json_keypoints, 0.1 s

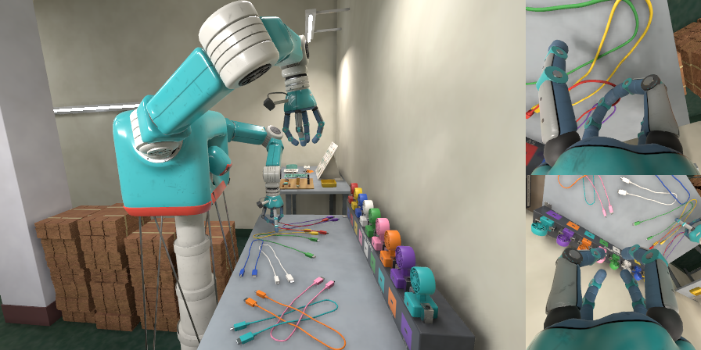R 393 -177 415, 13 6 -99, 28 95 10, 34, tips 0 -24 123, 24 0 123, 0 24 123, -24 0 123. L 295 199 39, 0 0 -100, -99 -14 0, 0, tips 0 9 110, 76 0 122, 0 2 111, -84 0 118. Base. Camera 318 -886 465, -6 98 -19, 100 5 -5
{"right": {"points": [376.9, -184.3, 533.5, 385.0, -202.5, 412.1, 400.3, -150.6, 417.5], "thumb": [0.0, -24.1, 123.0], "index": [23.7, 0.0, 123.3], "middle": [0.0, 23.7, 123.3], "ring": [-23.7, 0.0, 123.3]}, "left": {"points": [294.8, 199.5, 159.3, 284.9, 197.8, 39.3, 304.7, 200.6, 39.3], "thumb": [0.0, 8.9, 109.9], "index": [75.7, 0.0, 121.9], "middle": [0.0, 2.2, 111.5], "ring": [-83.6, 0.0, 118.5]}, "base": [0.0, 0.0, 0.000]}

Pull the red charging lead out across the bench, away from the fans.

{"right": {"points": [368.9, -158.2, 482.8, 384.7, -174.1, 361.8, 408.7, -125.7, 371.0], "thumb": [0.0, -24.2, 123.0], "index": [24.0, 0.0, 123.4], "middle": [0.0, 24.0, 123.4], "ring": [-24.0, 0.0, 123.4]}, "left": {"points": [286.4, 199.0, 143.1, 276.4, 198.2, 23.1, 296.5, 200.9, 23.1], "thumb": [0.0, -12.0, 88.5], "index": [75.3, 0.0, 122.1], "middle": [0.0, 31.1, 67.4], "ring": [-84.8, 0.0, 117.6]}, "base": [-0.1, 0.0, 0.000]}
